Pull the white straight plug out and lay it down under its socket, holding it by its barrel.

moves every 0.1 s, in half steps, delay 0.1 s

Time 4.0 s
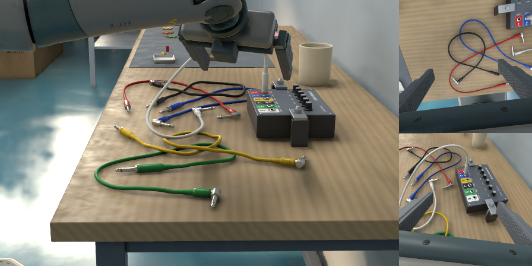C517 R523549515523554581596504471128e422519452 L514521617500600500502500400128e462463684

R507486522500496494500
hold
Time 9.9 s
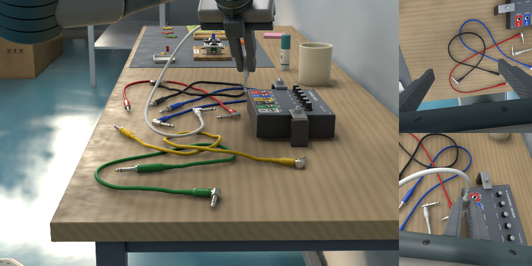C517 R525558560517579558597496476011e444515472 L514521617500600500502500400128e462463684

R473516477446498508500
R477518477446498508500
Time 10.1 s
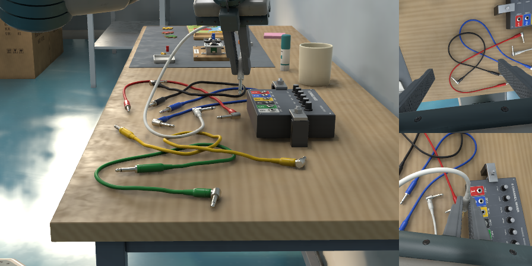C517 R522560558515587546597495477011e446512473 L514521617500600500502500400128e462463684

R479520475446498508500
R483524475446498508500
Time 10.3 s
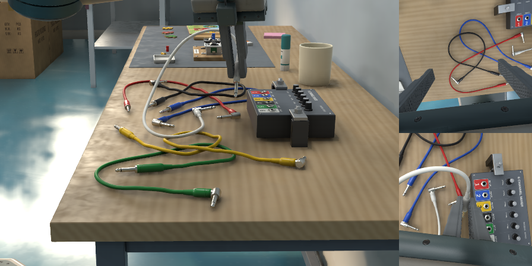C517 R521562556513593533598494479011e450509476 L514521617500600500502500400128e462463684

R487526475446498508500
R489528476448498508500
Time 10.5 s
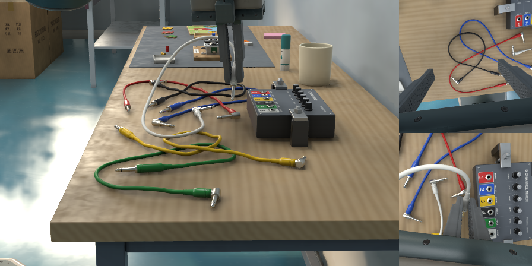C517 R519564554510598519598493480011e453506480 L514521617500600500502500400128e462463684

R493530476448498508500e541478576
R493532478446498508500
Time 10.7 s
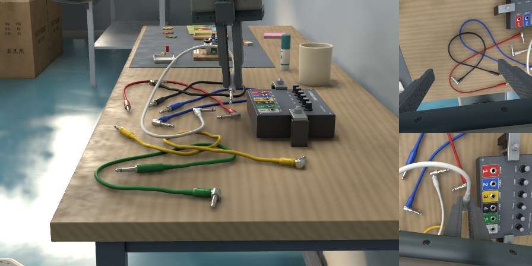C517 R518566552508600505598493482011e456504485 L514521617500600500502500400128e462463684

R497534478446498506500
R497542480450498506500
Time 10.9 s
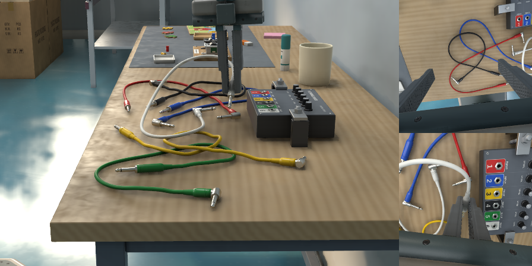C517 R518569550505599491598493483011e459503491 L514521617500600500502500400128e462463684

R501548482456498506500
R501548486468498503500
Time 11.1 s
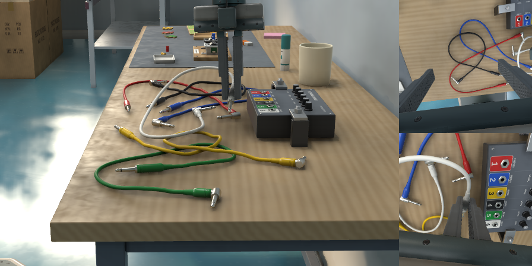C517 R518572549503597477599493485011e462502498 L514521617500600500502500400128e462463684

R502544490478498503500
R500532494
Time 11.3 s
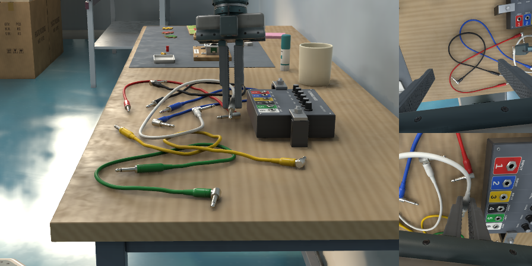C517 R518577548502594467599493486011e463504504 L514521617500600500502500400128e462463684

R500522498
hold
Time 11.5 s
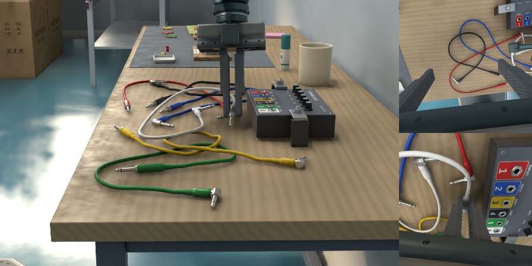C517 R518580547501593463599493487011e464505507 L514521617500600500502500400128e462463684

R498506500
hold
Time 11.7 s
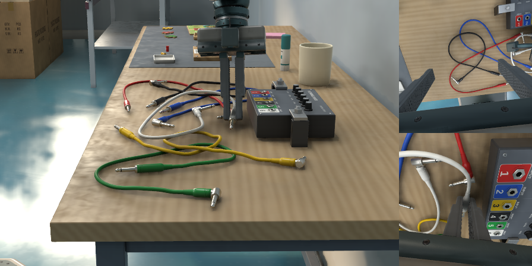C517 R519581547501593462599493487011e464506507 L514521617500600500502500400128e462463684

hold
hold
